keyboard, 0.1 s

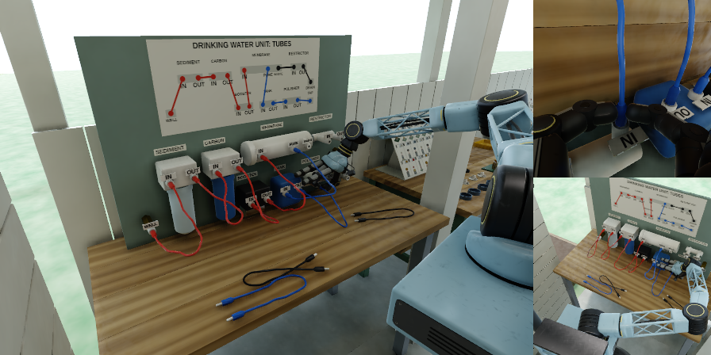R 211 556 1169, -52 85 -4, -75 -48 -46, 7, tips 0 -17 156, 30 127 155, 0 14 159, -30 125 157. Base. Camera 636, -1 39 92, 100 3 0

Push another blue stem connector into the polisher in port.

> x7 thumb 0 -5 2 index 0 0 1 middle 0 7 3 ring 0 -1 2
